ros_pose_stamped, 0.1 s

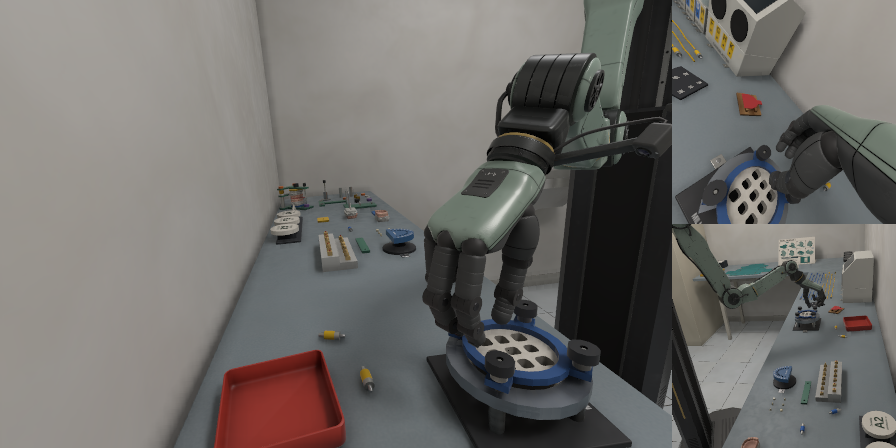R 658 158 122, 0 0 -100, 100 -3 0, 33, tips 20 30 149, 31 82 150, 8 82 150, -13 49 79. Camera 929 355 317, -44 -86 -25, -88 48 -8
pose: {position: {x: 0.6577, y: 0.1579, z: 0.1223}, orientation: {x: -0.718, y: -0.696, z: 0.000, w: 0.001}}
gripper: {position: 0.0330}
thumb: {thumb_x: 0.0197, thumb_y: 0.0300, thumb_z: 0.1488}
index: {index_x: 0.0305, index_y: 0.0822, index_z: 0.1500}
middle: {middle_x: 0.0084, middle_y: 0.0821, middle_z: 0.1497}
ring: {ring_x: -0.0133, ring_y: 0.0486, ring_z: 0.0793}

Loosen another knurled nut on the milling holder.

pose: {position: {x: 0.6634, y: 0.1731, z: 0.1192}, orientation: {x: -0.800, y: -0.600, z: 0.000, w: 0.001}}
thumb: {thumb_x: 0.0195, thumb_y: 0.0299, thumb_z: 0.1488}
index: {index_x: 0.0303, index_y: 0.0820, index_z: 0.1500}
middle: {middle_x: 0.0080, middle_y: 0.0826, middle_z: 0.1501}
ring: {ring_x: -0.0133, ring_y: 0.0486, ring_z: 0.0794}
